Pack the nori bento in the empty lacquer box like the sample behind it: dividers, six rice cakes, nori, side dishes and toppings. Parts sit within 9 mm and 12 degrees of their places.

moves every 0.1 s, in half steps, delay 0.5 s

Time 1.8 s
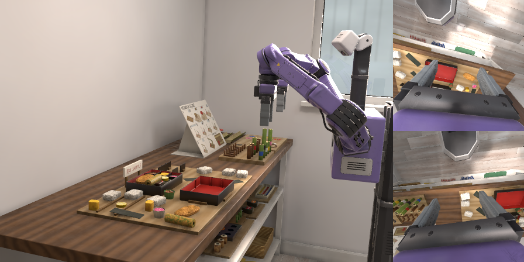C510 R592555737500600500474500404094e646513801 L561554634500600500474500404094e610540580

hold
B500500503
B500500510
B500500521
L501500498 B500500532
L501500496 B500500542
B500500551
R501500498 B500500560
R501500498 L502500499 B500500567
B500500574
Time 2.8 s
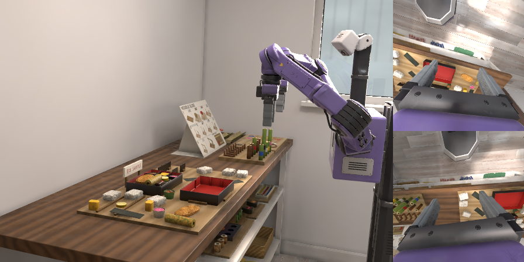C510 R590555733500600500478500402094e641513799 L564554629500600500478500402094e616540577

B500500579
B500500583
B500500585
B500500586
B500500586
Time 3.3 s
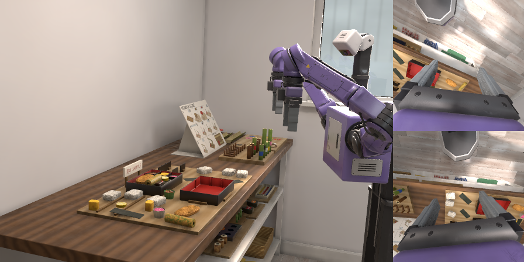C510 R584555715500600500500500400094e619513790 L581554607500600500500500400094e643541567

B500500585
B500500582
B500500578
B500500572
B500500566
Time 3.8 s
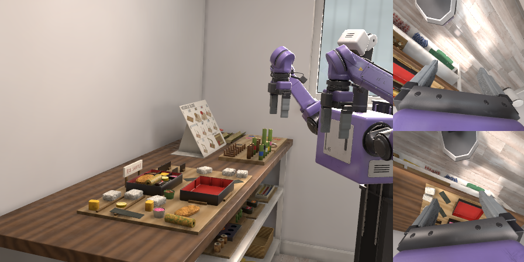C510 R583555688500600500529500404094e594513770 L611554584500600500529500404094e682541565

B500500558
B500500549
B500500539
L498500501 B500500529
B500500518
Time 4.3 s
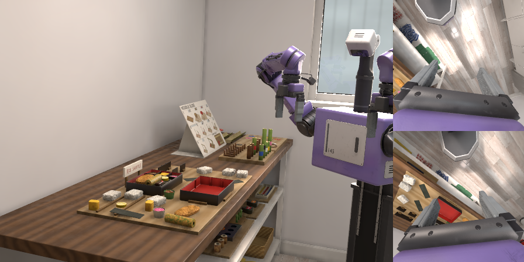C510 R588555664500600500554500416094e577513747 L643555572500600500554500416094e717541572

hold
R497500503 L496498501 B506500501
B518500499
B532500500
B543500500
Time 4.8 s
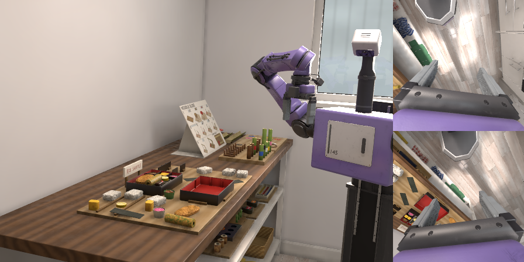C510 R593555654500600500564500423094e571513734 L660555569500600500564500423094e732541579

R492504492 B553500500
B561500499
L500500500 B567500499
B569500500
B569500500
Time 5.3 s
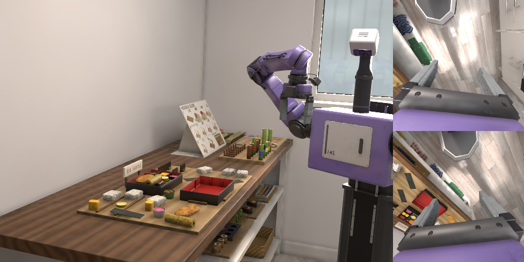C510 R585554647500600500564500423094e563513727 L652554563500600499564500423094e724540572

B565500500
B559500499
B551500500
B541500500
B528500500
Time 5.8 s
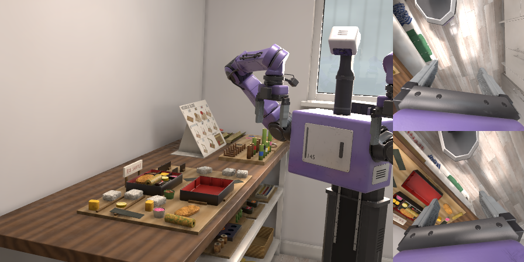C510 R559555626500600500564500423094e537513706 L625554541500600500564500423094e698540550

B515500500
B505500497
B500500490
B499500478
L498500501 B499500466
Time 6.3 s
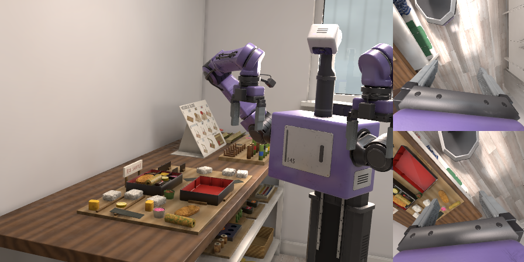C510 R540555610500600500564500423094e519513690 L606555525500600500564500423094e680540535

B500500456
R496500501 L494500500 B500500447
B500500438
B500500430
B500500424
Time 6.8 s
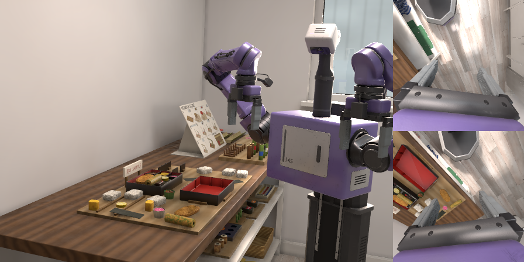C510 R538555614500600500560500420094e520513695 L600554526500600500560500420094e673540531

R499500502 L498500501 B500500420
B500500416
R501500502 B500500414
B500500414
B500500416
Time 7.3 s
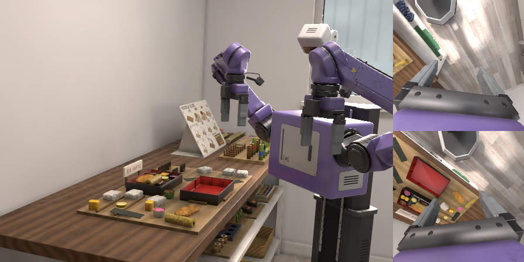C510 R531554633500600500541500409094e532513716 L572554533500600500541500409094e645540522

B500500418
R500500500 B500500422
B500500428
B500500436
B500500444
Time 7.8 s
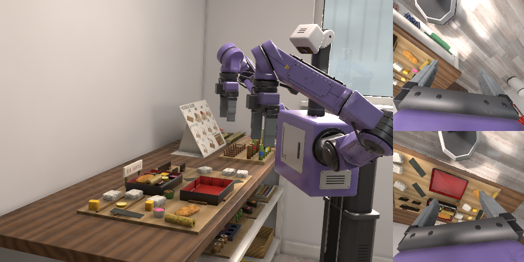C510 R530555660500600500512500401094e555513739 L539554553500600500512500401094e605540521

R501500498 L502500499 B500500453
B500500463
B500500474
L501500496 B500500485
R499500498
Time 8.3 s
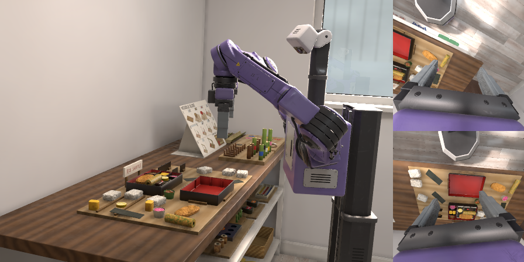C510 R534555681500600500488500401094e579513752 L518554575500600500488500401094e574540528

L501500496
hold
hold
hold
B500500499
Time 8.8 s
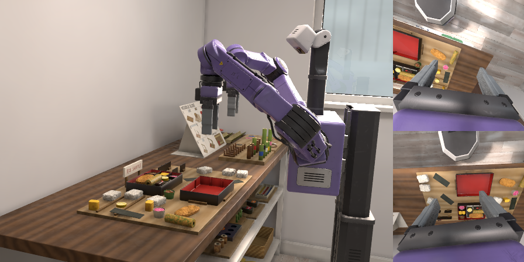C510 R537555688500600500479500402094e587513755 L512554584500600500479500402094e564540532

B500500494
B500500482
B500500467
L499500504 B500500453
R501500504 B500500442
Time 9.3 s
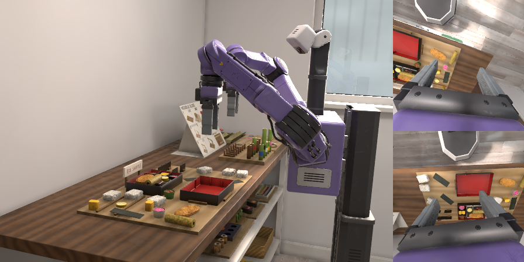C510 R537555688500600500479500402094e587513755 L512554583500600500479500402094e564540532

R501500504 B500500432
L499500502 B500500425
B500500421
B500500420
R502500501 L501498502 B500500421
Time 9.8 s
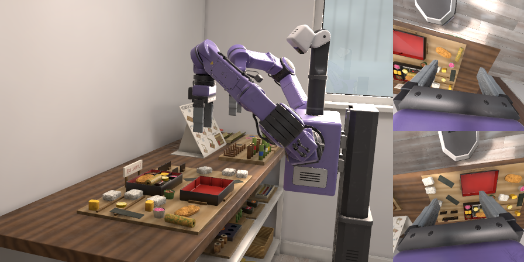C510 R542555698500600500468500405094e599513758 L504555597500600500468500405094e550540539

B500500425
B500500432
L501500498 B500500442
B500500453
B500500466
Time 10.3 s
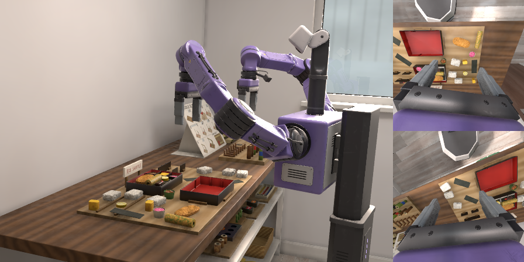C510 R558555717500600500443500418094e629513759 L494555630500600500443500418094e522540563

R499500498 B500500481
L499500496
R497500497
hold
hold
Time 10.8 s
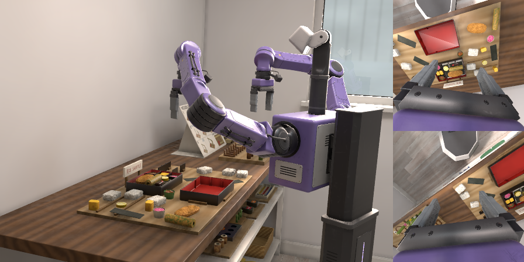C510 R572555728500600500428500430094e650513755 L492554655500600500428500430094e507540583

hold
hold
L496500515500506500460
L488502536500514500460
L476510574500528500460
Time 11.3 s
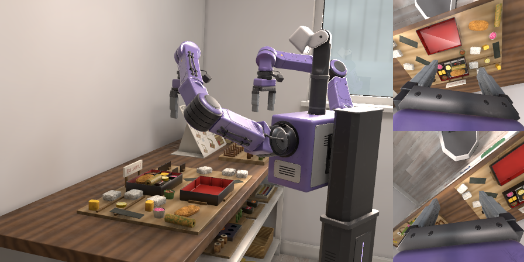C510 R572555728500600500428500431094e651513755 L492555656500600500428500431094e506540584

L467524609500540500474
L458558638500550500500
L454594651500556500500e446526618
L451622657502560501500e447548625
L450634659502562501500e453562630
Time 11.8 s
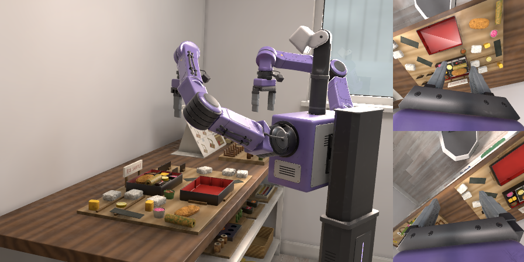C510 R572555728500600500428500431094e651513755 L490555660500600500423500436042e505538588

L450638659504560501500e466564638
L452640661504560501500e479570643
L453640661504560501500e494578647
L452640659504560501500e511582654
L454640653503558503500e532580663
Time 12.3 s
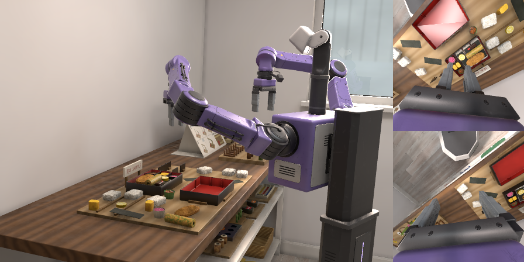C510 R572555728500600500428500431094e651513755 L481573691500600499404500471028e495542613

L457636642503554503500e554576663
L467614611501544502500
L477582579501530502500
L487546542503518505500
L493520519
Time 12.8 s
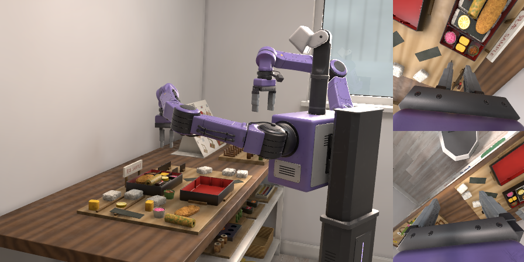C510 R572555728500600500428500431094e651512755 L471601724501600499401501513028e494558645

hold
hold
L498498501500498500500
hold
L500498500
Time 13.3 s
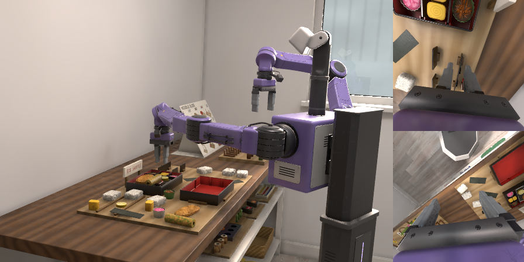C510 R572555728500600500428500431094e651513754 L466618740500600500406500535028e505566666

hold
hold
L500500500
hold
hold
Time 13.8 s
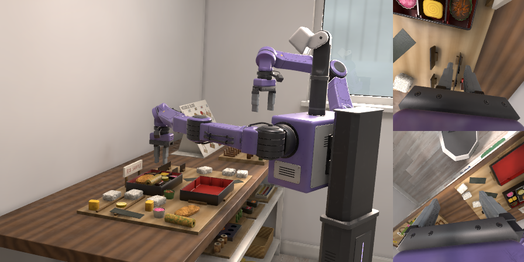C510 R572555728500600500428500431094e651513754 L466618741500600500406500534028e505566666

L500488500
L500474500
L500448500
L502430501
L501430498
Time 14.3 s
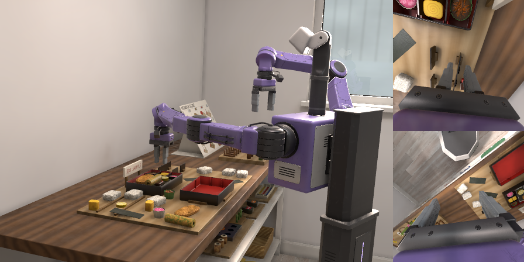C510 R572555728500600500428500431094e651513754 L466618741500600500406500534028e505566666

L501444498
L500470500
L500488500
hold
hold
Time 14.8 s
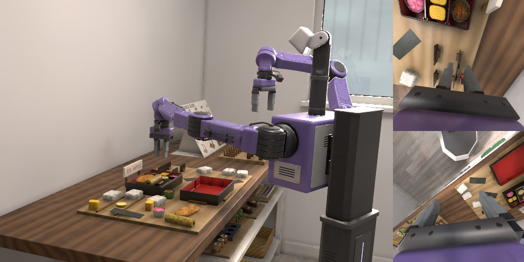C510 R572555728500600500428500431094e651513754 L466608740500600500406500534028e506561667

hold
B500500503
B500500512
B500500527
L499500498 B500500542
L495500495 B500500555
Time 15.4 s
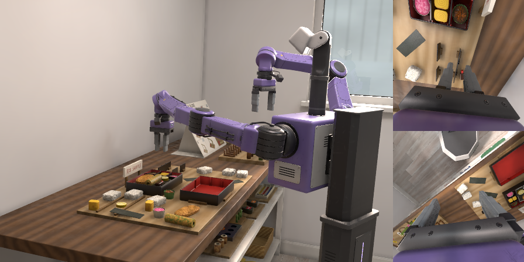C510 R572555728500600500428500431094e651513754 L466605740500600500406500534028e507559668

R497500495 B500500564
B500500572
R499500498 L501498498 B500500578
B500500581
B500500580
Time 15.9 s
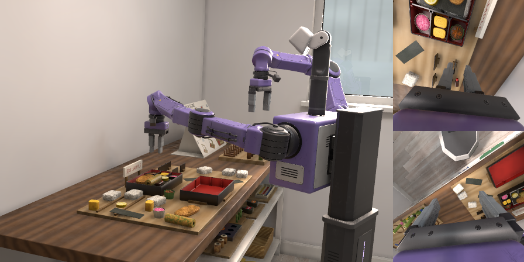C510 R564555723500600500435500424094e640513757 L458605724500600500403500524028e506559656

L501500498 B500500577
B500500571
B500500563
B500500552
L501500502 B500500539
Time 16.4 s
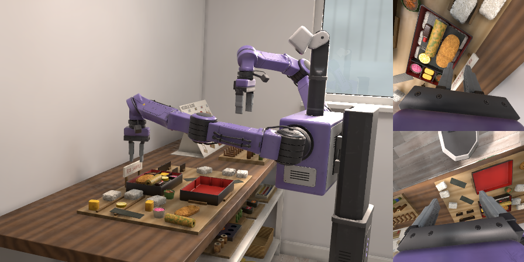C510 R547555705500600500458500409094e610513759 L444604677500600500400500497028e509559625

R501500502 L501500504 B500500525
hold
R503500505 L500498506
hold
hold
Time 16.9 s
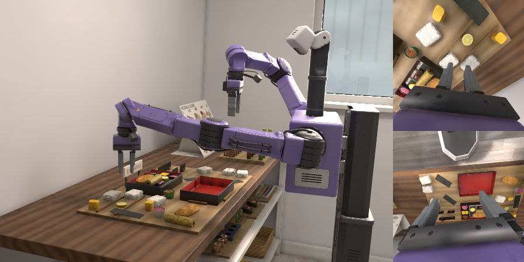C510 R537555689500600500478500402094e588513754 L442605640500600500403500477028e517559602

L500500500
hold
hold
hold
B500500499
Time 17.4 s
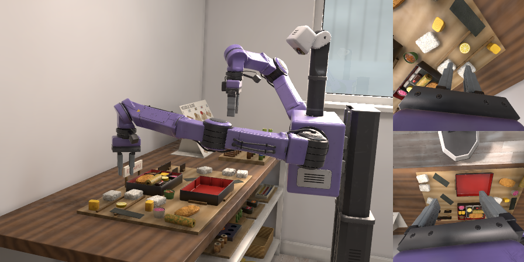C510 R537555688500600500480500402094e587513754 L443604638500600500403500475028e518559602

B500500493
B500500482
B500500467
R501500504 L501498504 B500500454
L500498506 B500500442
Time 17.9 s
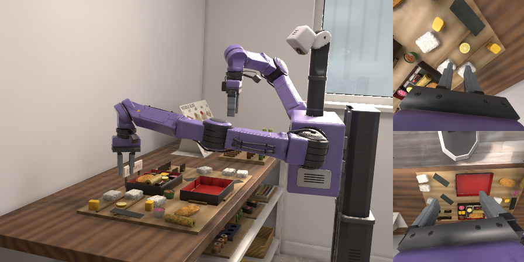C510 R537555688500600500480500402094e587513754 L442604638500600500403500475028e518559602

B500500433
L501500504 B500500426
R502500501 B500500421
B500500419
B500500419
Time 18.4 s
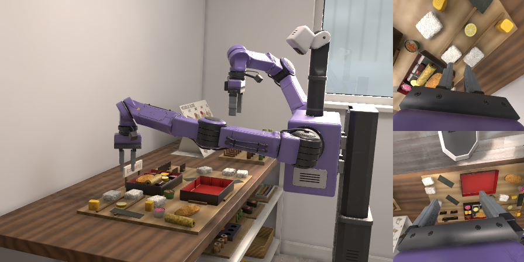C510 R542555697500600500468500405094e599513757 L442604660500600500401500487028e512559615

B500500422
B500500427
B500500435
B500500444
L499498498 B500500456
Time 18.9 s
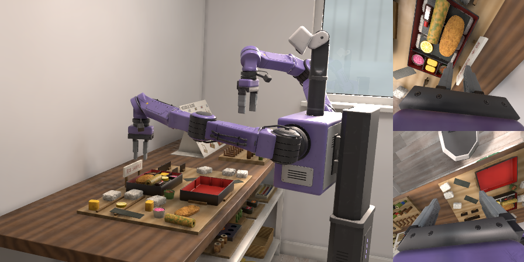C510 R558555717500600500443500418094e629513759 L451605708500600500401500514028e507559646

B500500469
L497500495 B500500483
hold
R497498497 L497500495
hold
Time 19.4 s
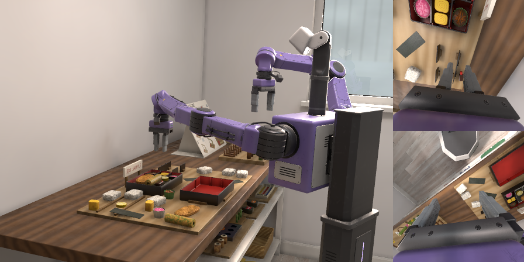C510 R573555728500600500428500431094e649513755 L467605741500600500406500534028e508559667

hold
L500500500
hold
hold
L494512490500498500500
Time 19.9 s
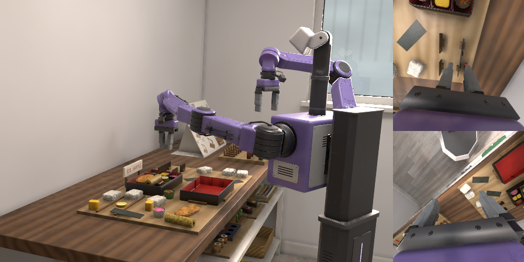C510 R576555730500600500425500434094e655513753 L470604747500600500408500539028e508559673

L487526480500496500500
L478552467500494500500
L473570462500494500500
L478570467
L485554479
L494530492501498498500
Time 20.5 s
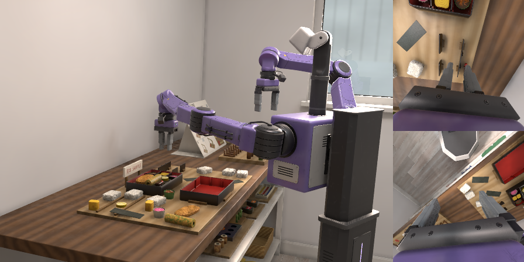C510 R576555730500600500425500434094e655513753 L470605747500600500408500538028e508559673

hold
L500502500
hold
hold
hold
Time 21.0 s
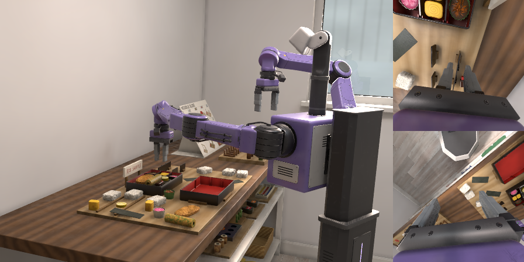C510 R575555730500600500425500434094e655513753 L465618741500600500406500535028e501565664

hold
L500514500499500502488
L501528498
L501538498
L500534500
L500522500
hold
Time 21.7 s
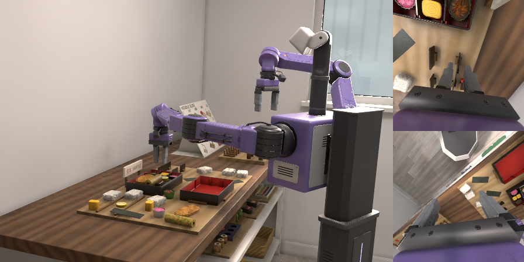C510 R576555730500600500425500434094e655513753 L465619741500600500406500534027e501565664

hold
hold
L500500500500500500484
hold
hold
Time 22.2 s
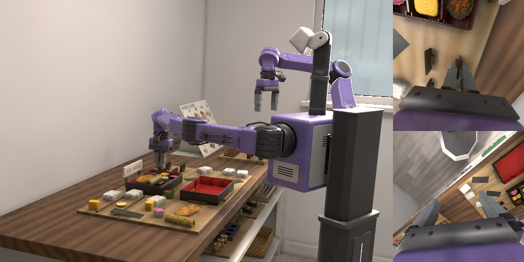C510 R576555730500600500425500434094e655513753 L465625740500600500406500534016e501567664

hold
hold
hold
L500486500e496504499
L500468500e499496496
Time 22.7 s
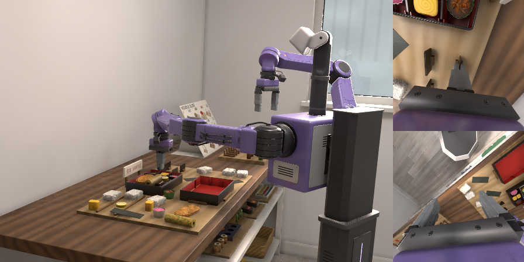C510 R576555730500600500425500434094e655513753 L466625740500600500406500534002e501567664

L501438498500502500500
L506418491500508500500
L524418471500526500500
L546436444500546500500
L571464411500570500500e444492376
L590484385499590498500e448506360
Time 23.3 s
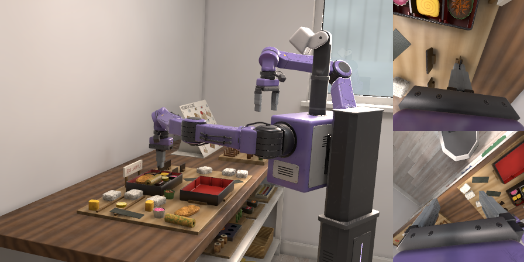C510 R576555730500600500425500434094e655513753 L465621740500600500406500535002e500567664

L602496370499602498500e458520353
L608500365499608498500
L610500365499610498500
L609502367496610499500
L607502369496608499500e505514386
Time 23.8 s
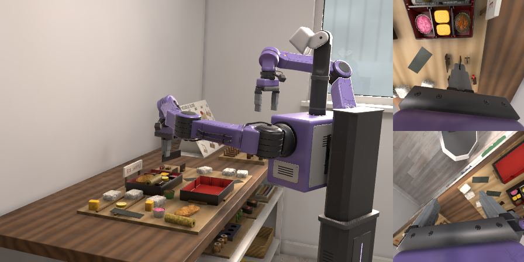C510 R576555730500600500425500434094e655513753 L473609731499600501419498559002e494561652

L601502376496602499500e511514393
L583506396497584497500e514514415
L564514422499562498500e513514435
L539528454499538498500e510514461
L518538478
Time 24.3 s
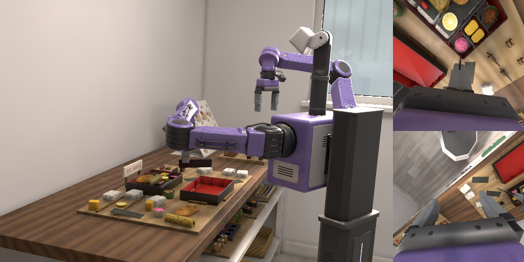C510 R576555730500600500425500434094e655513753 L497608701499600501492499600002e489565617

L506532493
hold
hold
hold
hold
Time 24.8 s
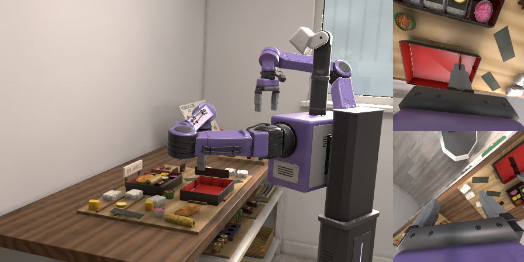C510 R576555730500600500425500434094e655513753 L510612685500600501534500594002e491568604

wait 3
L499502502
L499504502
L499506502
L500508500
L500512500
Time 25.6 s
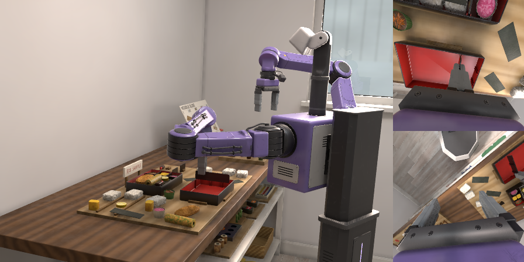C510 R576555730500600500425500434094e655513753 L510614685500600500535500594002e491569603

L500514500
L500514500
L500514500
L500514500
L500514500
L500514500
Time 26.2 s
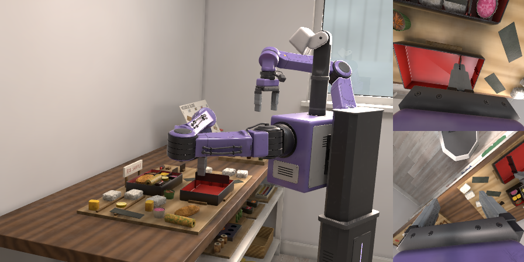C510 R576555730500600500425500434094e655513753 L510616685500600500535500594002e491569604

L500514500
L500514500
L500514500
L502514499
L501514498
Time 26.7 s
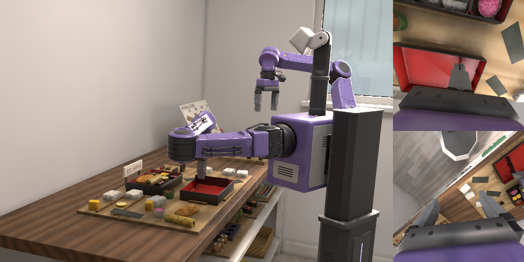C510 R576555730500600500425500434094e655513753 L510619685500600500535500594002e491570603

L500514500
L500512500
hold
hold
hold
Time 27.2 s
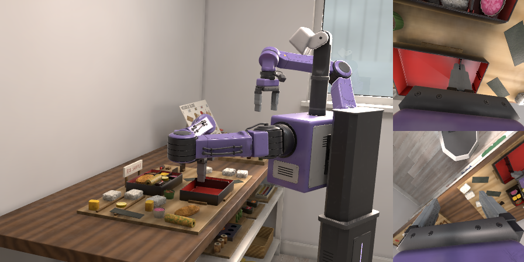C510 R576555730500600500425500434094e655513753 L510622685500600500535500594002e492571603

L500500500500500500510
hold
hold
hold
L500496500
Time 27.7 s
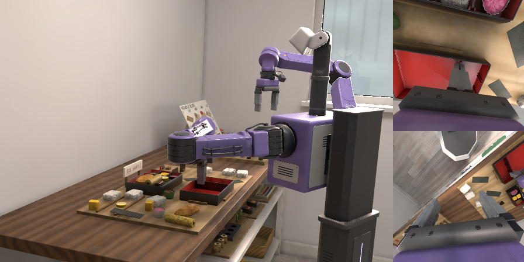C510 R576555730500600500425500434094e655513753 L510624685500600500535500594002e492571603

L500480500
L500462500500498500500
L496450507500492500500
L491450518498482499500
L473464547498456499500e489492549
L454482579500430500516e484494576
